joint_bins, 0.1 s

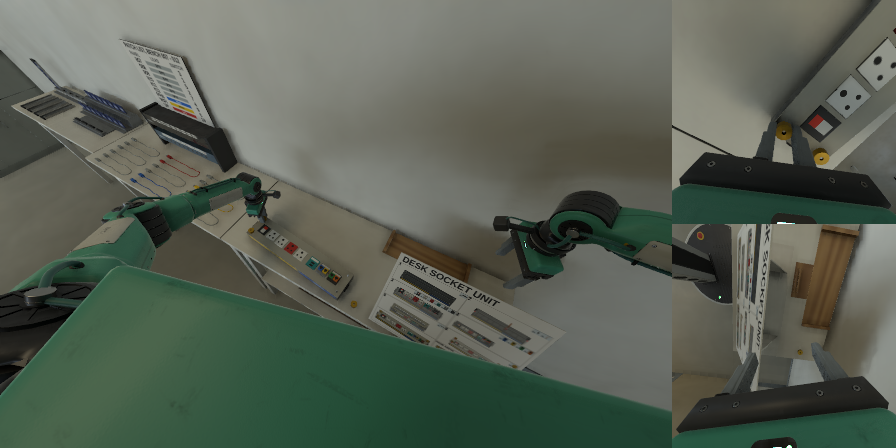R joints 101 69 -118 125 -97 74 -36, 445 -333 342, 0 0 -100, 100 5 0, 79. L joints 46 45 -69 57 70 -64 109, 618 473 57, 0 0 -100, -99 -14 0, 22. Torso joints 876. Base. Head 14 55. Camera 125 17 855, 55 14 -82, 24 -97 0

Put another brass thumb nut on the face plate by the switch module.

128 128 128 128 128 128 128 183 129 128 126 128 129 128 86 1 128 128 128 128 128 128
